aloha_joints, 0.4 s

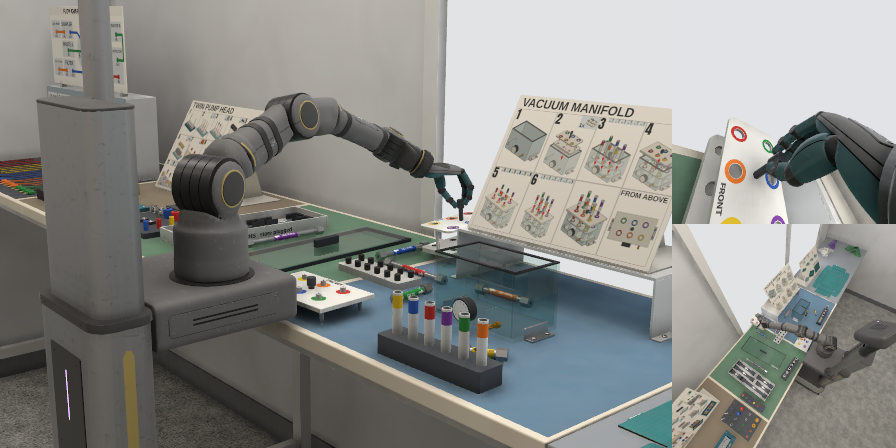R joints -20 62 -13 51 -54 36 85, 742 58 126, 32 -19 -93, 80 -47 37, 9, tips 13 28 104, 18 49 105, 3 49 105. Torso joints 583. Base. Camera -731 -1344 553, 61 76 -23, 78 -62 0
[-0.350, 1.086, -0.233, 0.889, -0.948, 0.627, 1.485, 0.11, 0.013, 0.028, 0.104, 0.018, 0.049, 0.105, 0.003, 0.049, 0.105, 0.583, 0.000, 0.000, 0.000]

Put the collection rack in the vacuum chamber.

[-0.346, 1.063, -0.224, 0.891, -0.940, 0.639, 1.460, 0.00, 0.014, 0.044, 0.098, 0.018, 0.040, 0.102, 0.004, 0.044, 0.103, 0.583, 0.000, 0.000, 0.000]
